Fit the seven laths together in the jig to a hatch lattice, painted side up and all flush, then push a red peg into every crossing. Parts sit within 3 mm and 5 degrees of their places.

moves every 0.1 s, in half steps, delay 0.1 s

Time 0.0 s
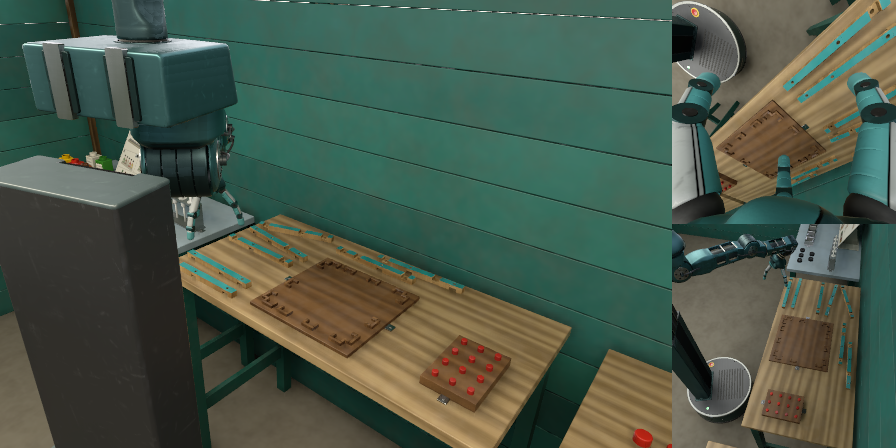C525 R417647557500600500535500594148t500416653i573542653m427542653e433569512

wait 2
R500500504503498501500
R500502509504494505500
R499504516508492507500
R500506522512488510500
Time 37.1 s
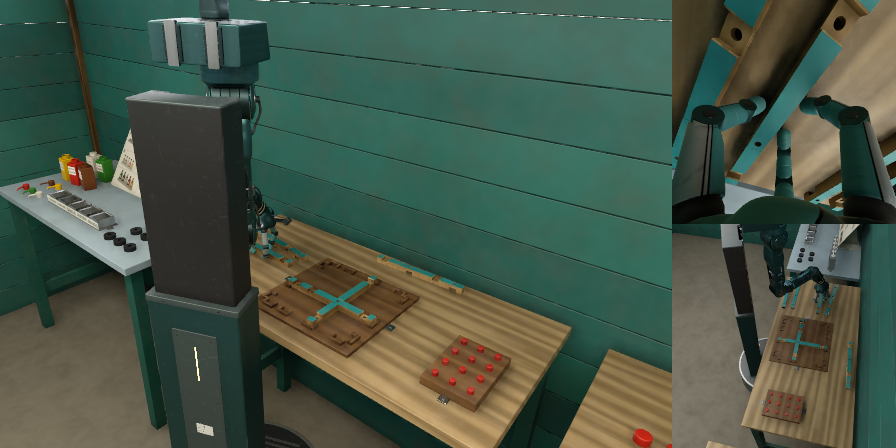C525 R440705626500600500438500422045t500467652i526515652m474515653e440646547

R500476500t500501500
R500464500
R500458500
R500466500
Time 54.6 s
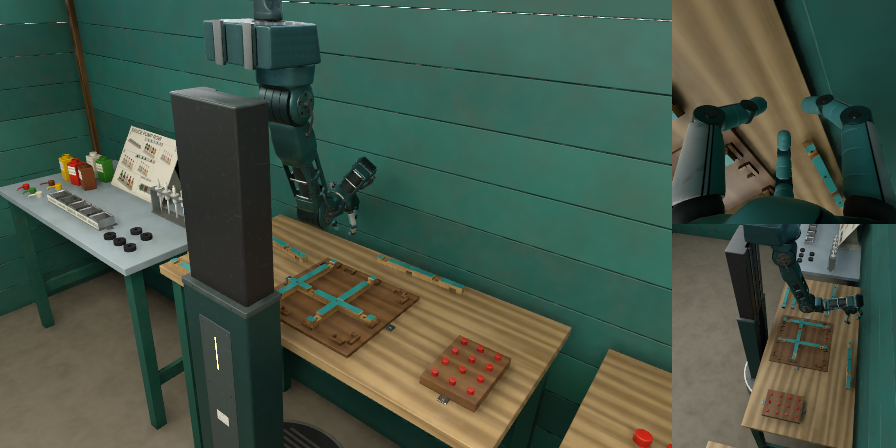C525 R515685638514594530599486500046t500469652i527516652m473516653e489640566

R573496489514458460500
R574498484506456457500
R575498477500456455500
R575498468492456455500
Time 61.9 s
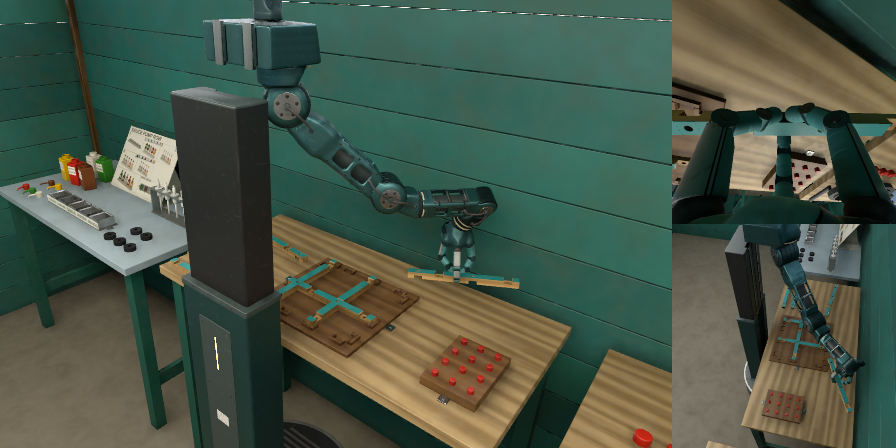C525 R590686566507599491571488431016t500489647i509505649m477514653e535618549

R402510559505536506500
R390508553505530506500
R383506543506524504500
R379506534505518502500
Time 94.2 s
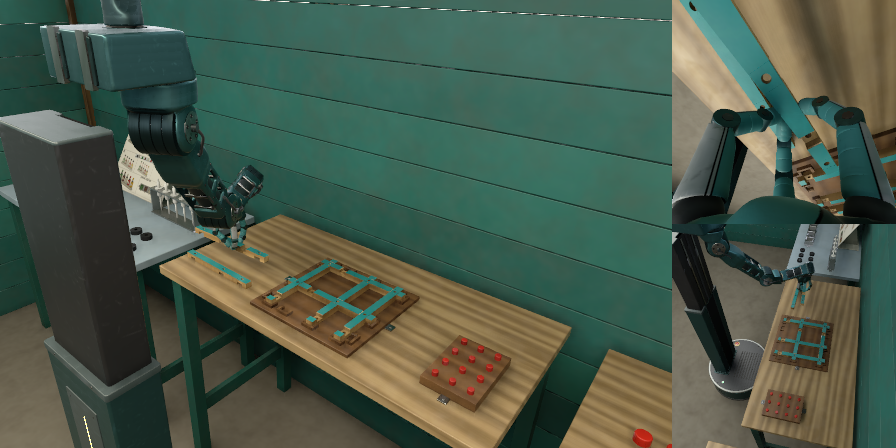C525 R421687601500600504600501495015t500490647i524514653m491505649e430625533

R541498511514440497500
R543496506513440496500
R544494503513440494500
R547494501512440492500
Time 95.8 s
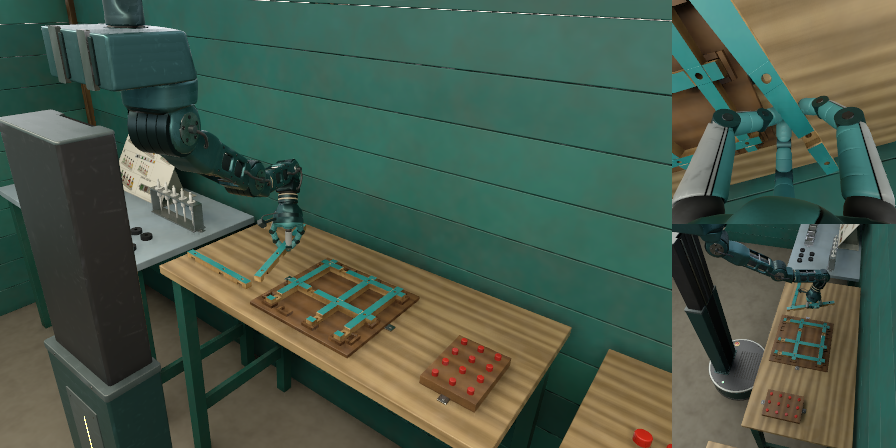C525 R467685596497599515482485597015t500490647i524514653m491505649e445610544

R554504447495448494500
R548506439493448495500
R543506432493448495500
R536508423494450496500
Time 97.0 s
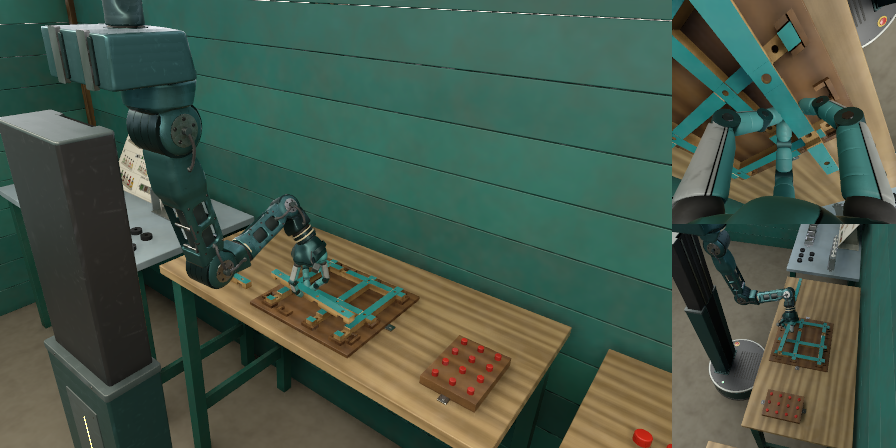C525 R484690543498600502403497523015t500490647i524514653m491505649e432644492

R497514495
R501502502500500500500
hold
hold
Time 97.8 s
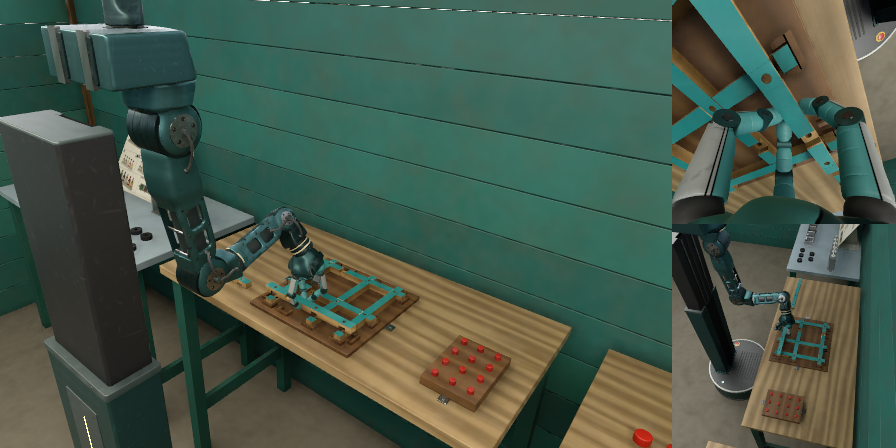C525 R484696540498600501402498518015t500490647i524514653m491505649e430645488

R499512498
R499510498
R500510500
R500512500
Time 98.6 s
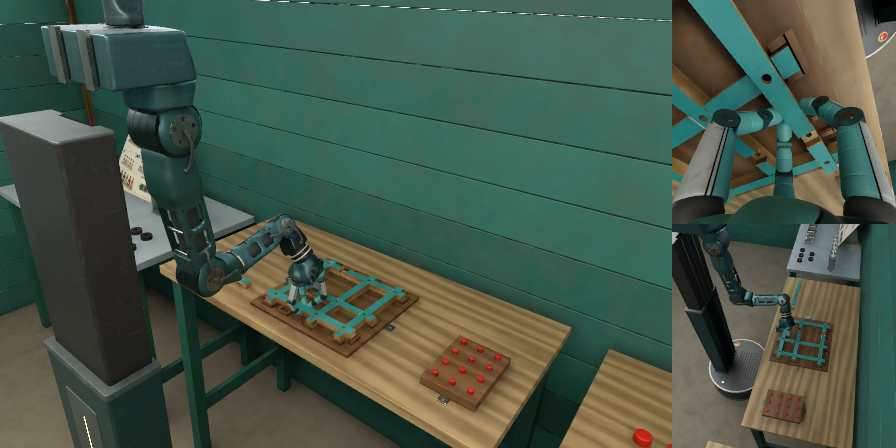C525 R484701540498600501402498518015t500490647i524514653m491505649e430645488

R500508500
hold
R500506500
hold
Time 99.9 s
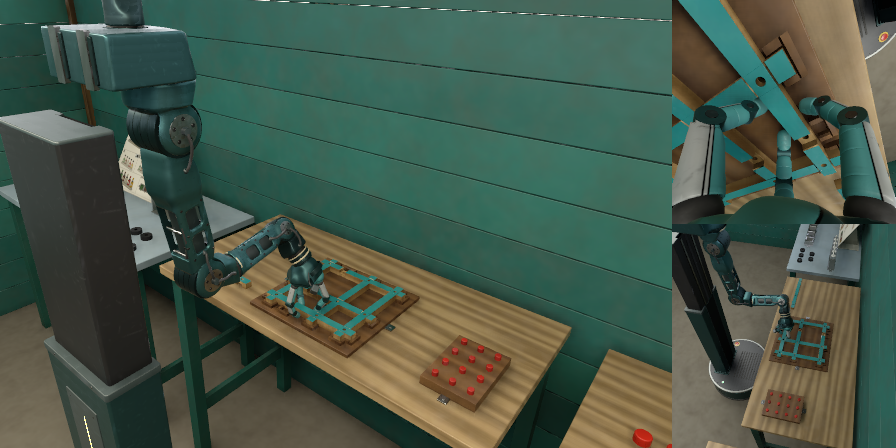C525 R483702539499600502402498518045t500469652i526515652m471517653e429645487

R501482497t500495501
R502460499i501500500m502499499
R490442507501496502500t500498501i498499500m502499500
R473438522500488500500t500503500
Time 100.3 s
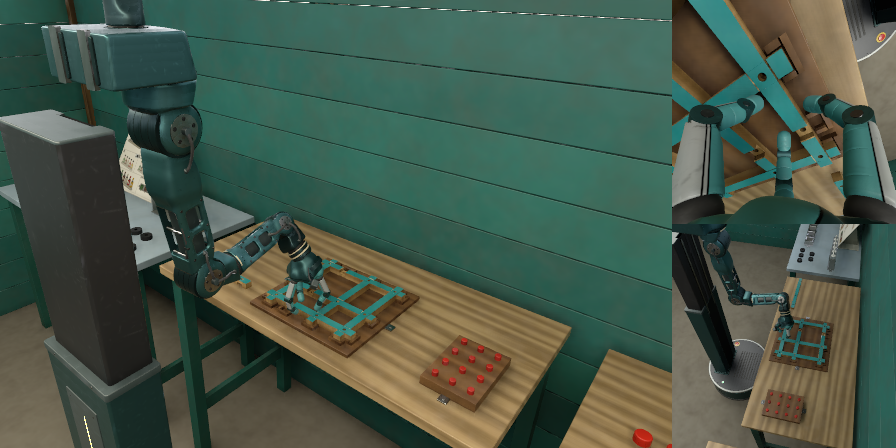C525 R482695539498600502401498517051t500464653i529517652m472516652e429645487

R442454546500476500500t500504499
R414478566500468500500t500504499
R401494575500462500500
R399498576500462500500t500501500
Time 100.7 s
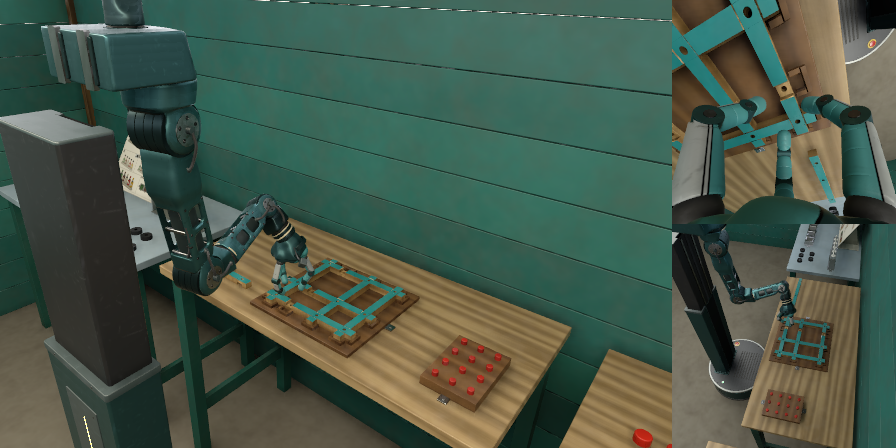C525 R469689549499600501400499499046t500468652i527516652m473516653e428645488

R400500578500462500500
R400502578500462500500
R400502578500460500500
R400500578501460502500
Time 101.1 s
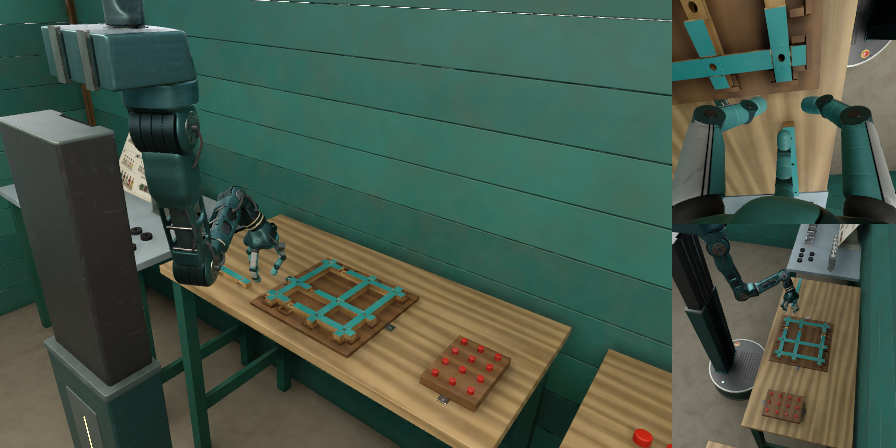C525 R448689565500600500404500471046t500469652i527516652m473516653e425644495

R400500578501460502500
R399500576501462502500
R399500576500462500500
R401502575500462500500
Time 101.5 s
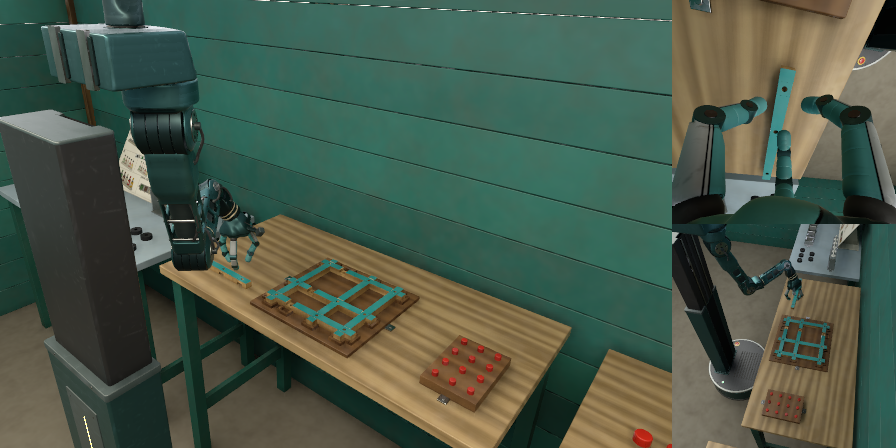C525 R426689582500600500417500445046t500469652i527516652m473516653e420641506

R403510574501462502500
R410520571501466502500
R435536549501476502500
R465546528503486501500
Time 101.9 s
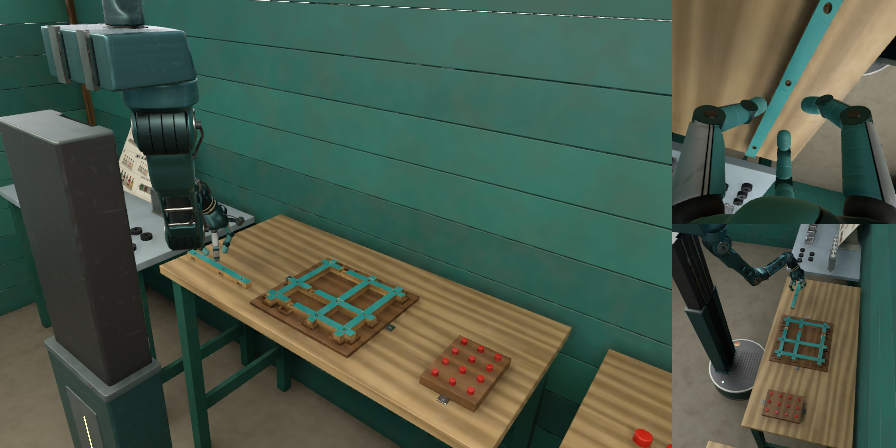C525 R406692597500600499434500425046t500469652i527516652m473516653e412635519

R489534510503494501500
R499512503
hold
hold
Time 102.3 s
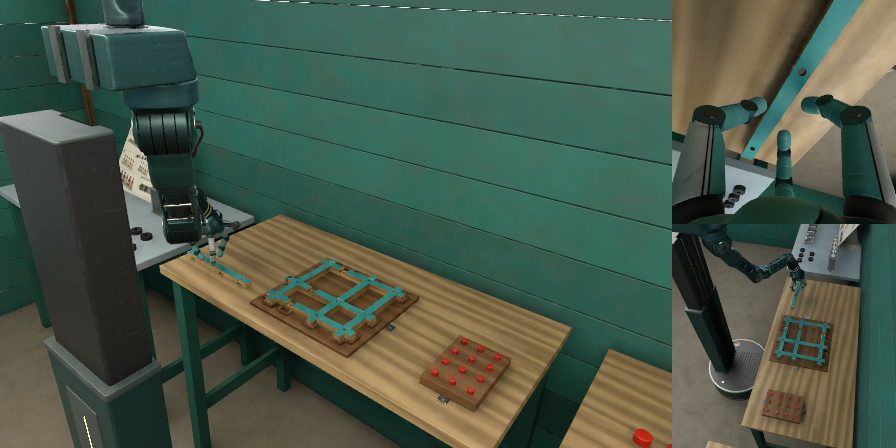C525 R404697599500600500437500422046t500469652i527516652m473516653e410632522

hold
R500518500t500502500i498499500m503498500
R500536500t500505500i496498500m505497500
R499536498
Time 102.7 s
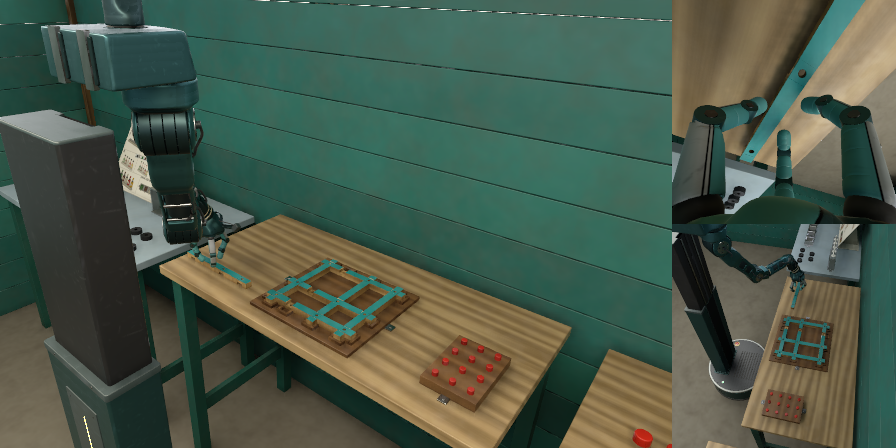C525 R404700599500600500437500423044t500470652i527515652m474515653e410632522

R500526500t500505500i496498500m505497500
R500514500t500505500i496498500m505497500
Rm505497500
Rt500499500i496498500m502499500
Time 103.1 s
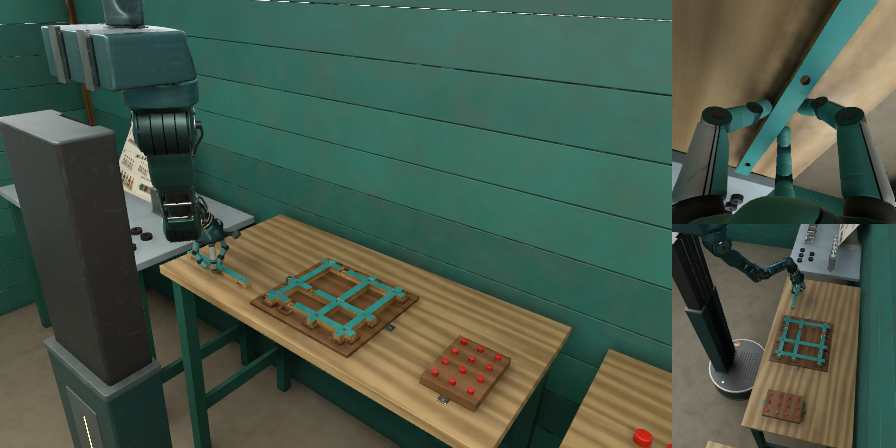C525 R403705599500600500437500423032t500475653i522513652m480512653e410631523

Rt500499500m500500499
Ri496498500
Ri496498500
Ri496498500
Ri495497500
Ri495497500
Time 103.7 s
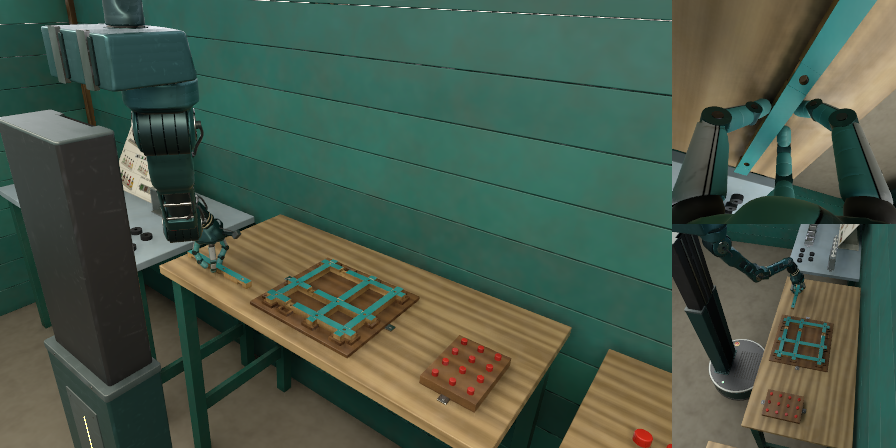C525 R403705599500600500437500423030t500474653i518510653m480512652e410632523

Ri494497499
Rt500502499i498499499
Rt500510496i489493494m510494496
Rt500511496i488493493m511493495
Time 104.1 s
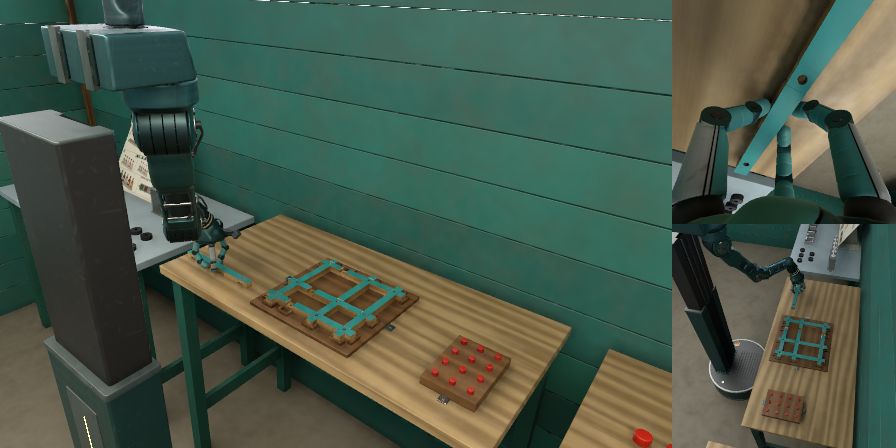C525 R403705599500600500437500423028t500473653i516509653m480511652e410632523

Rt500503499i496498498m503499499
Rt500499501i503502502m495503502
Rt500498500i505503502m493504502
Rt500498500i505503502m493504502
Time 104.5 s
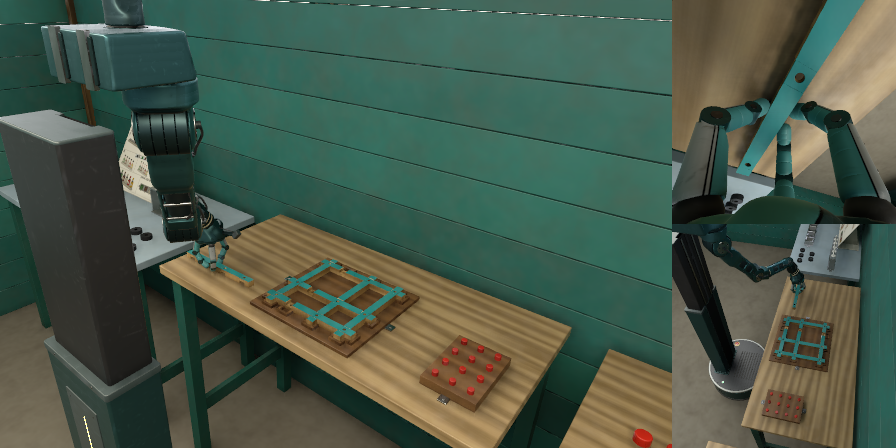C525 R403705599500600500437500423027t500472653i515508653m481511652e410632523

Rt500497500i504502501
Rt500495500i507504500m494503500
Ri511506499m495503500
Rt500499499
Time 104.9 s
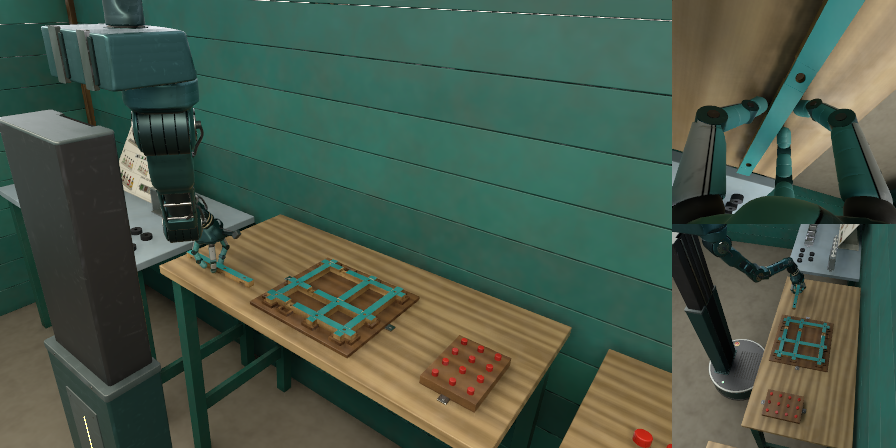C525 R403705599500600500437500423041t500467653i522512653m475514652e410632523

hold
R500496500i502501500
R500484500
R500472500
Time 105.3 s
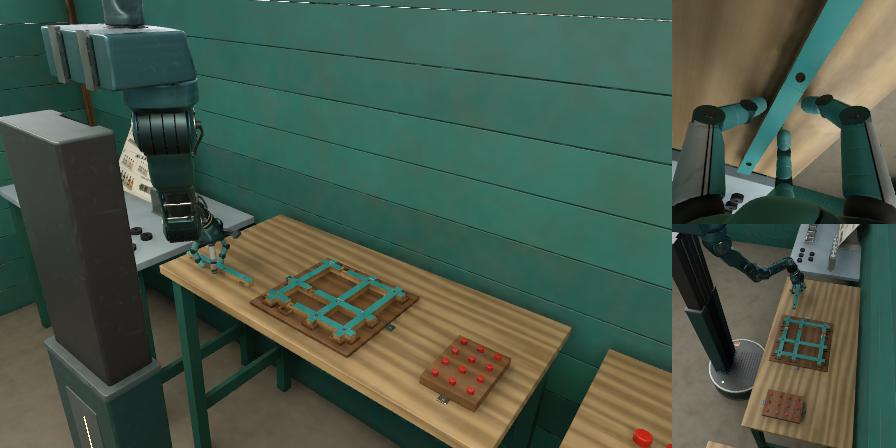C525 R403703599500600500437500423046t500468652i527516653m473515652e410632523

R502462499
R502460499
R500472500
hold
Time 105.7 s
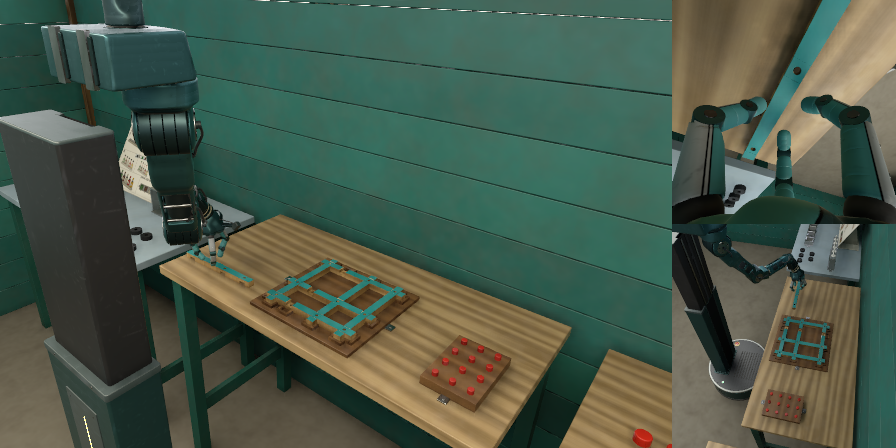C525 R404696599500600500437500423046t500468652i527516653m473515652e410633522

hold
R500500500
hold
R502502499t500502500i497498500m502499500
R503516501500496500500t500504500i495497500m504498500
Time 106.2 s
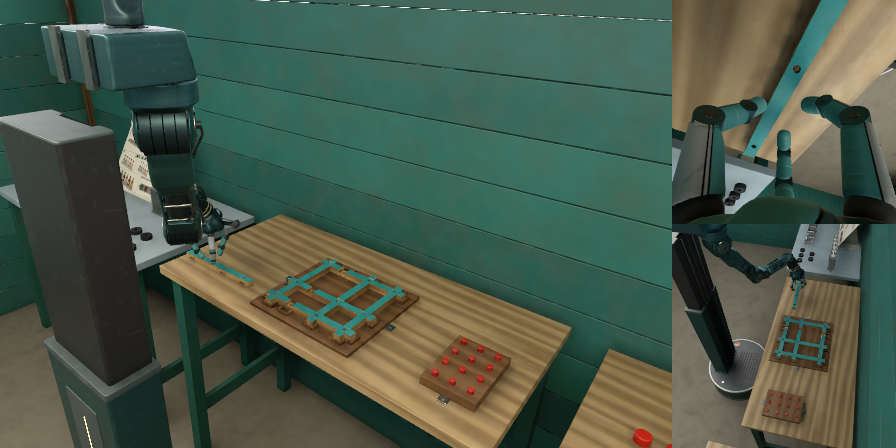C525 R404696599500600500437500423045t500469652i527515653m474515652e410633522

R504530505500490500500t500504500
R502534504t500504500i495497500m504498500
R501530502t500504500i495497500m504498500
R500524500t500504500i495497500m504498500
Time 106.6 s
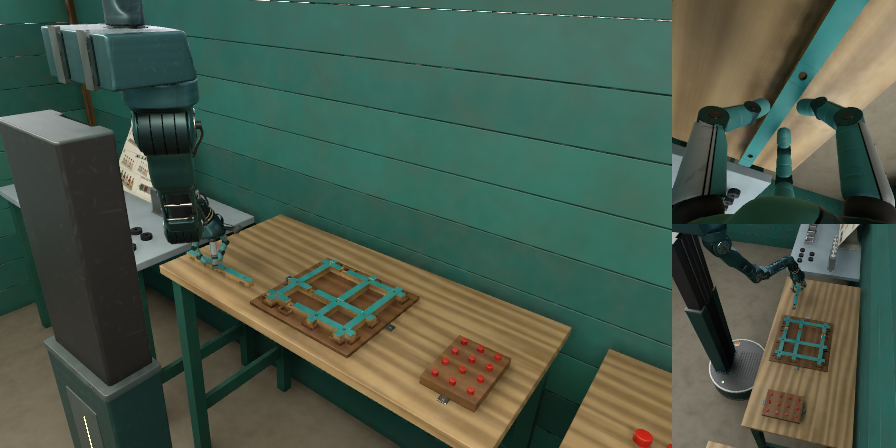C525 R404702599500600500440500420035t500473652i522512653m477513652e411632523

R500516500t500504500i495497500m504498500
R500508500t500499500i495497500m504498500
Ri494497499m500500501
Ri496498499m499500500
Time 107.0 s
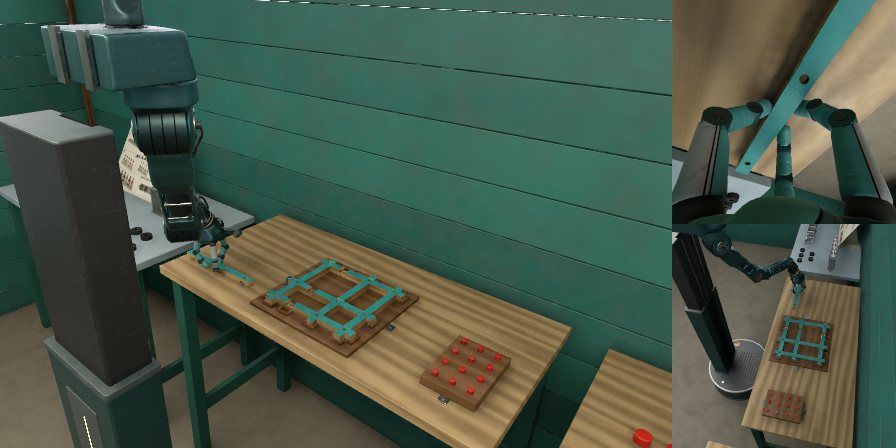C525 R404704599500600500440500420029t500474653i518510653m481511653e410632523

Rt500511496i490494494m510494495
Rt500520492i482490489m520489489
Rt500525489i476486484m525485484
Rt500525488i479487486m519489487
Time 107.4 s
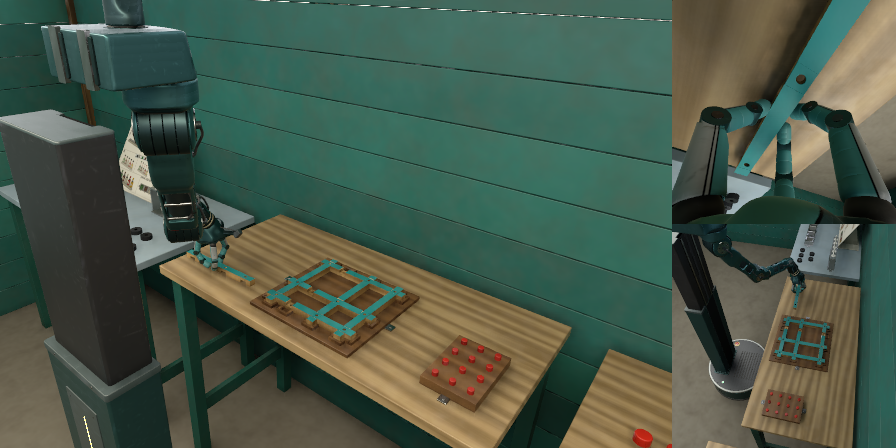C525 R404705600500600500440500420019t500474653i512507650m488507650e410632523

Rt500524489i483489488m515490490
Rt500525488i485489489m512491492
Rt500526488i487489490m511492493
R500496500i487489490m510491493
R500478500i488488490m510491493
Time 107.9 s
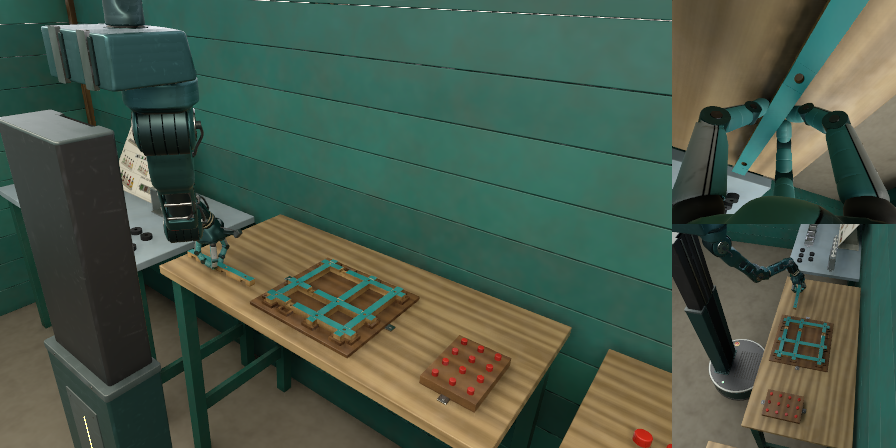C525 R404704600500600500440500420016t500473653i509505649m491505648e410632523

R504458498i488488491m509490493
R515438495500506500500i489487490m509489493
R532430489500518500500i489486490m508489493
R570446479500538500500t500527487i490486490m508488493
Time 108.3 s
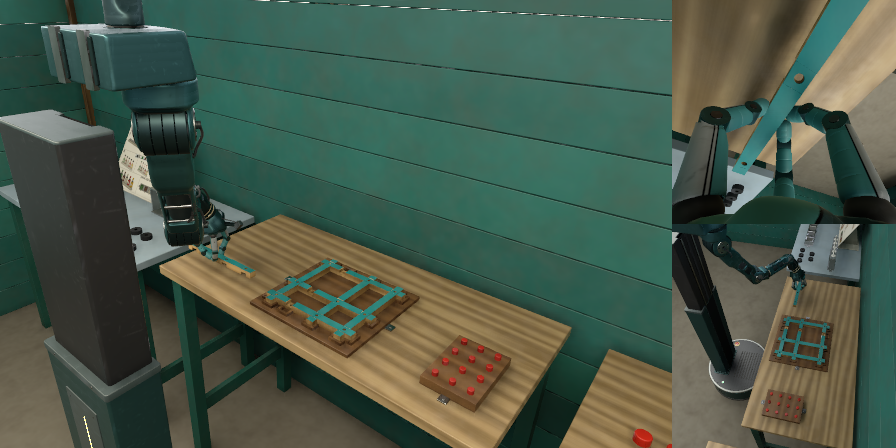C525 R406695599500600500438500422016t500473653i509505649m491505648e411633521

R607470468497556499500i490486491m507488493
R627488465497564499500i491485491m507488494
R629496464500566500500i491485491m506488494
R628502462500566500500i492485491m506488494
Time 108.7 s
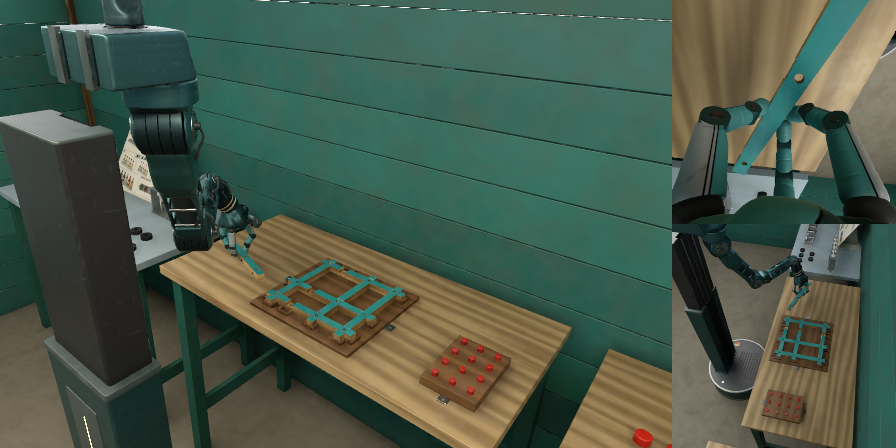C525 R428689592500600500412500453016t500473653i509505649m491505648e418635519

R628500462499568498500i492485491m505487494
R628500462497568499500i493485492m505487495
R627500465499566498500t500528486i493484492m504487495
R627500465499566498500i494484492m504487495
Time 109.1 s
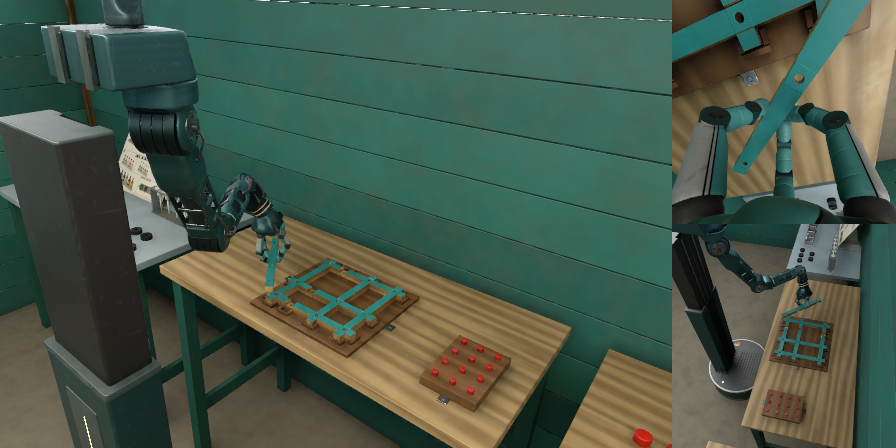C525 R455689584499600500400499500016t500473653i509505649m491505648e427635519

R628500462499566498500i494484492m503487495
R628500462499566498500i495484493m502487495
R620504464499564498500i495484493m502486496
R588522475500546500500i495484493m502486496
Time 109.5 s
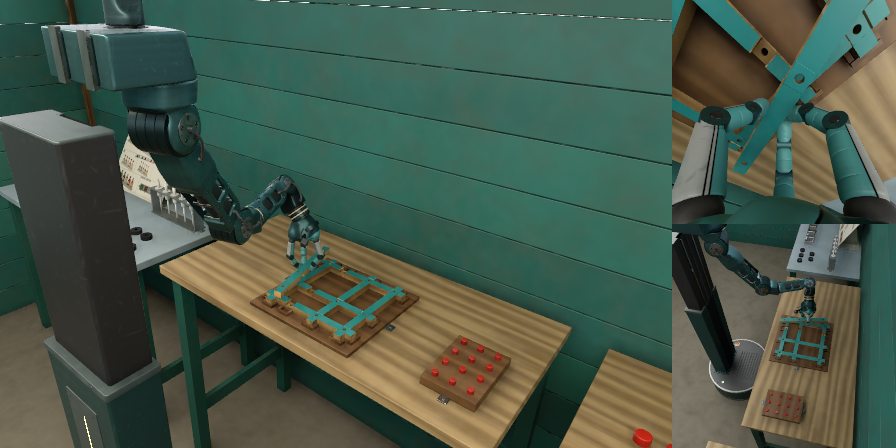C525 R486689575500600500415500552016t500473653i509505649m491505648e444629524

R550538484500526500500i495484493m502486496
R521528492499512498500i495484493m502486495
R504508500i495484493m502486495
R498500501t500528485i495484493m502486495
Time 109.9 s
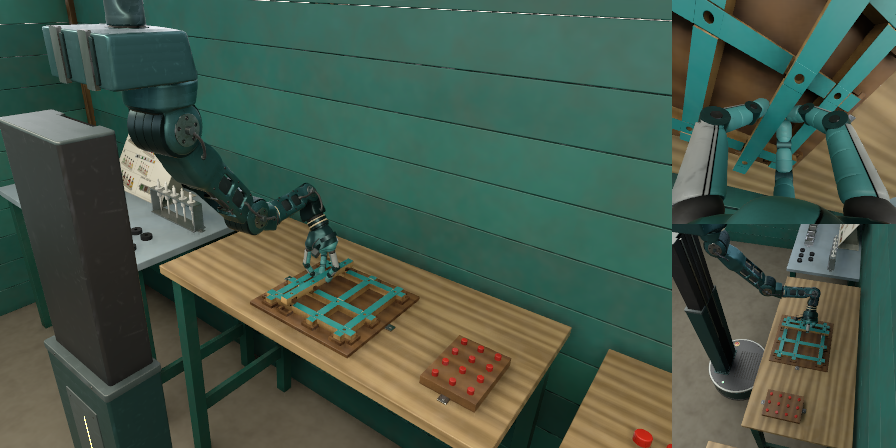C525 R493695573500600500422500563016t500473653i509505649m491505648e448626527

Ri495484493m501486495
Ri495484493m501486496
R500504500i495484493m501486496
R500510500i495484493m501486496
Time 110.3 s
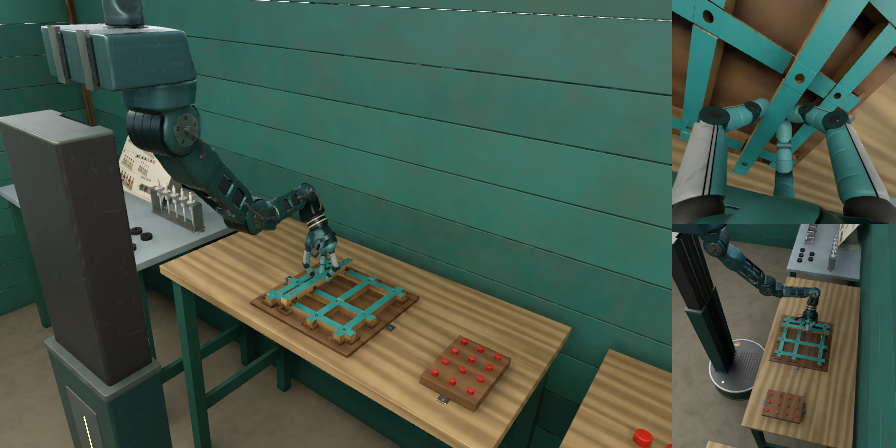C525 R492695573500600500422500562016t500473652i509505649m490506648e448626527

R498512501i495484493m501486496
R498510501502500499500i495484493m501486496
R500510500i495484493m501486496
R499512498i495484493m501486496
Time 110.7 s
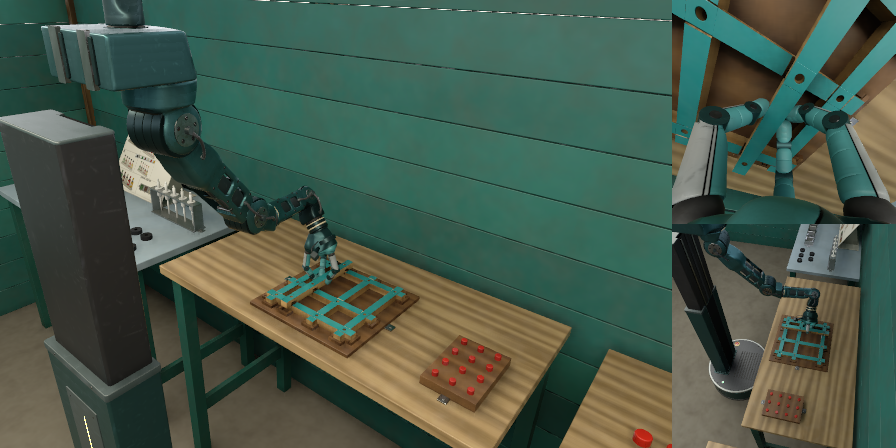C525 R492697573500600501422500562016t500473652i509505649m490506648e448626527

R499512498i495484493m501486496
R500510500i495484493m501486496
R500510500i495484493m501486496
R500512500i495484493m501486496
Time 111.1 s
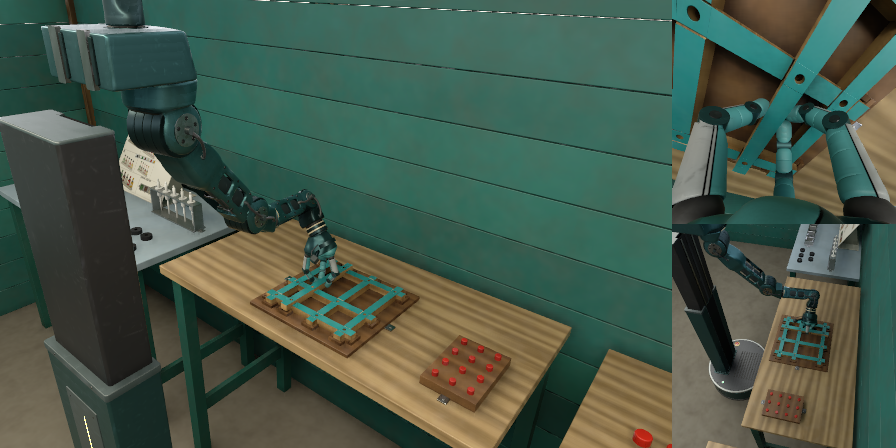C525 R492700573500600501422500562016t500473652i509505649m490506648e448625527

R500512500i495484493m501486496
R500510500i495484493m501486496
R500506500i495484493m502486496
Rt500528486i495484493m502486496
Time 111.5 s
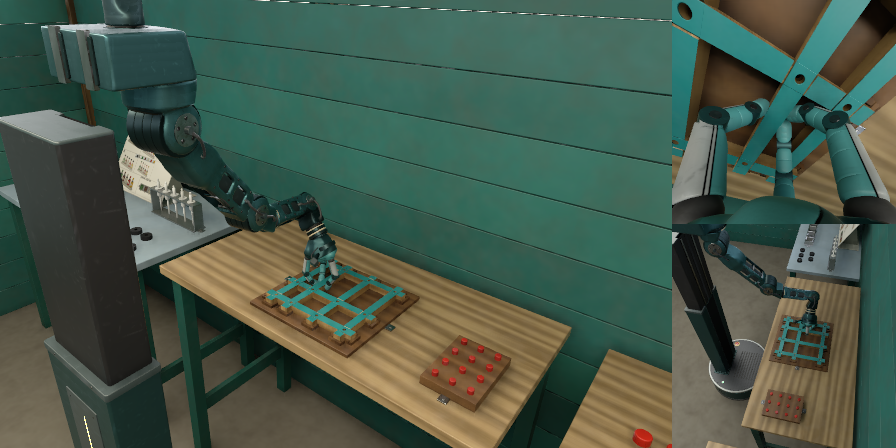C525 R492702573501600501422500562016t500473652i509505649m490506648e449625528

Ri495484493m502486496
Ri495484493m502486496
Ri495484493m502486496
R502506499t500518493i497491497m501492498
Rt500503499i499498500m500499500
R504506498500500500500t500499500i501500500m499500500
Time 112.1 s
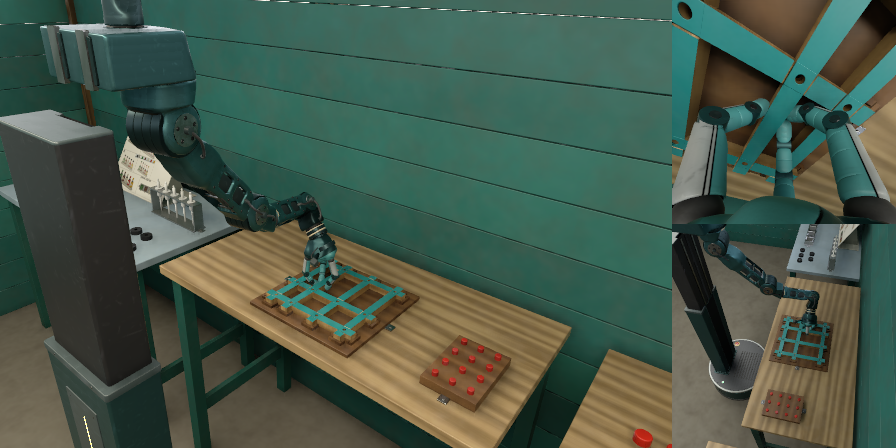C525 R492702573501600501422500562016t500473652i509505650m490506649e449624528

R505506496t500499500i501501500m498501500
R506504495t500499500i502501500m498501500
Rt500498499i503502500m497502500
R506502495t500493500i511506501m488507502
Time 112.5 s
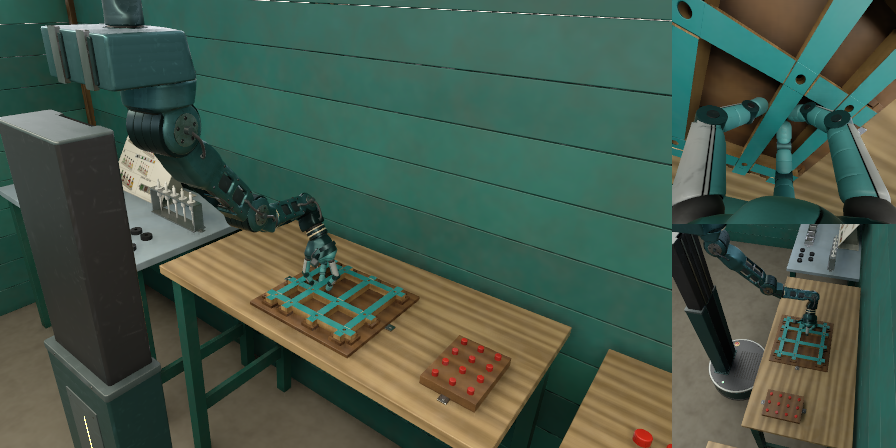C525 R492702573501600501422500562021t500470652i511506650m489507649e449625528

Ri517510502m484509503
R505492496t500496500i519511502m482510503
R500474496t500501500i518510502m490506502
R496450495t500503500i515509502m498501501
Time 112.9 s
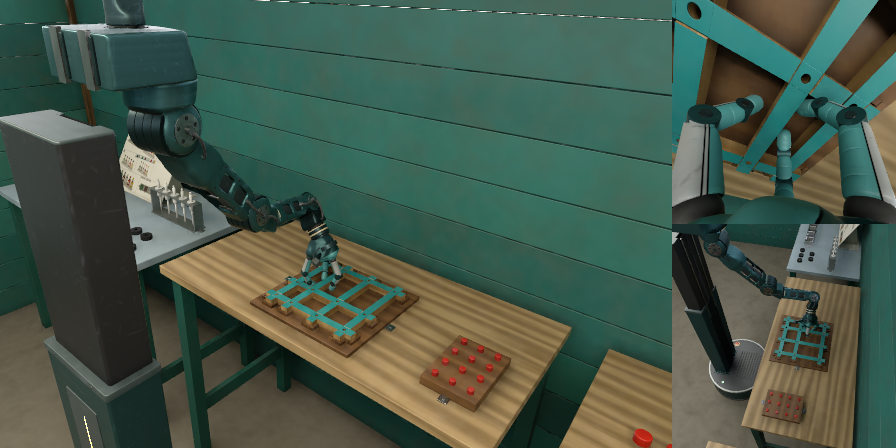C525 R494701573501600501422500562047t500464652i525514651m473516651e449625528

R497424499t500504500i507504501
R498406501i497498500
R495398504i493496500
R494412505i493496500
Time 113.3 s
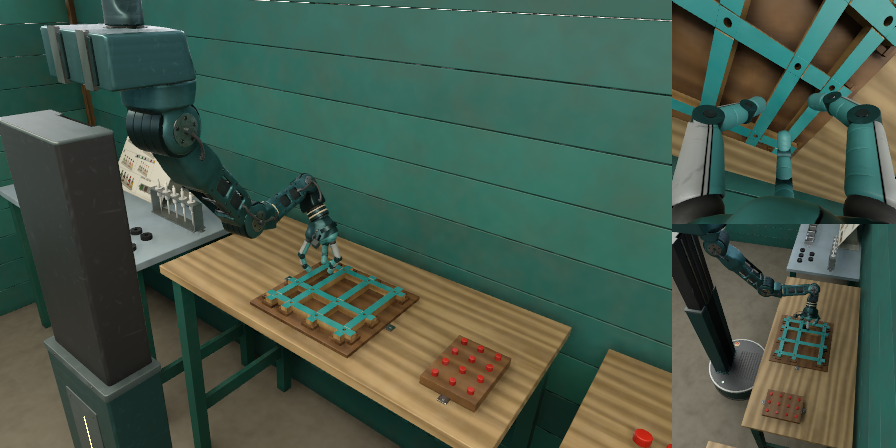C525 R493681573501600501422500562050t500468652i532518652m473516652e448627525

R496450502
R498484501
hold
hold
B501500498
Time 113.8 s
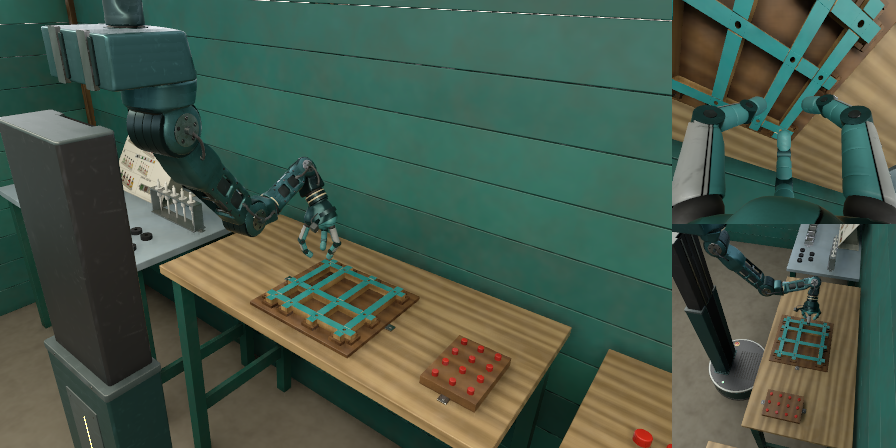C525 R492675573501600501422500562047t500468652i528516652m473516652e448627526

B506500489
B513500474
R505502502 B521499458
R508504503 B528499445
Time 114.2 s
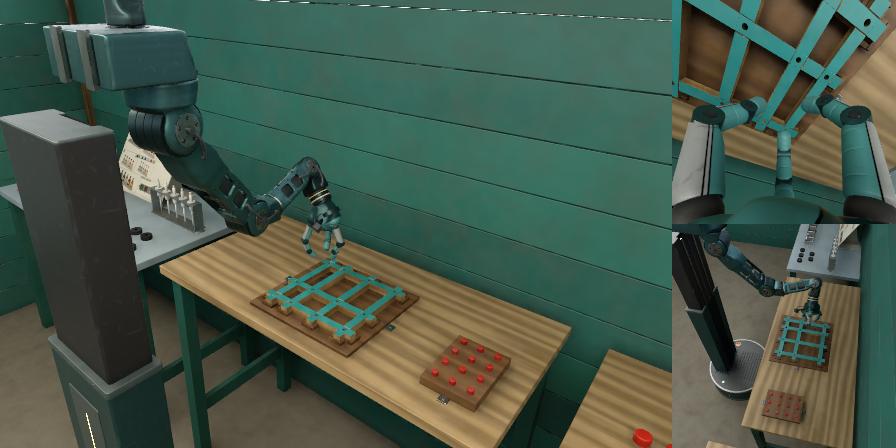C525 R497675572501600501424500565047t500468652i528516652m473516652e451627527

B534498436
B537498429
R504500498 B538497425
B538497426
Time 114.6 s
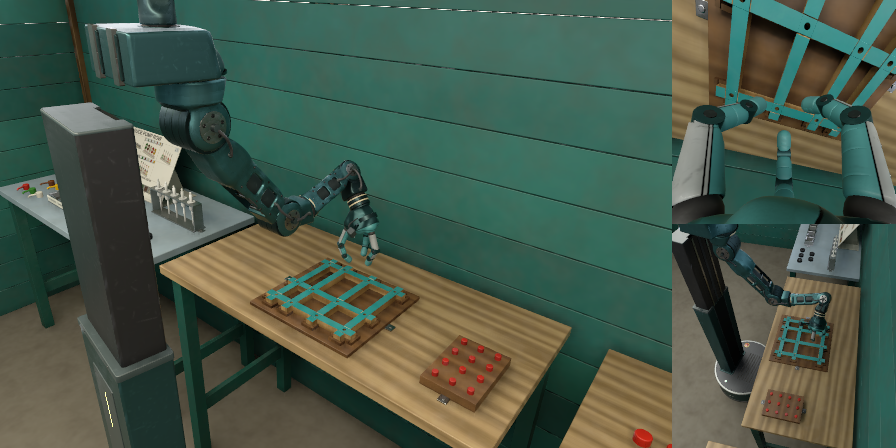C525 R529675564501600500439500579047t500468652i528516652m473516652e478627528

B536498431
R499500498 B532498440
B527499449
R496498500 B520499461
